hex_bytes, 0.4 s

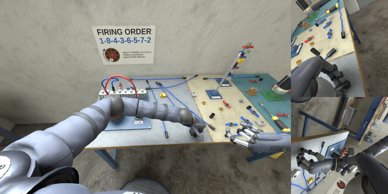R 366 416 207, -23 40 89, -90 25 -35, 50, tips 15 15 125, 24 80 125, 7 80 125, -10 40 66, -22 39 60. L 281 616 276, 4 100 -8, -94 1 -33, 11, tips 14 -33 124, 23 -58 126, 6 -59 125, -10 -41 57, -22 -41 52. Base. Camera 638, 0 74 67, 100 0 0

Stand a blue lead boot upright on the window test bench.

7F786F83F8008008005188008008008008008008008008008008008008008008008048046468BA94B7D3FFF8008008008008008008008008007F57EB7E8800800800800800800
